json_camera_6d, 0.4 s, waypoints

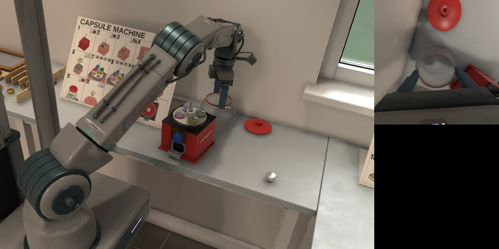R 108 -91 1254, -8 82 56, 10 57 -82, 87. Base. Camera 718, 7 -83 -56
{"arm": {"position": [0.108, -0.091, 1.254], "rotation": [0.992, 0.005, 0.129, 0.103, 0.567, -0.817], "gripper": 0.087}, "base": [0.000, 0.000, 0.000]}

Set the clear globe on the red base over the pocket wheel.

{"arm": {"position": [0.101, -0.187, 1.161], "rotation": [0.991, 0.000, 0.136, 0.112, 0.567, -0.816], "gripper": 0.079}, "base": [0.000, 0.000, 0.000]}
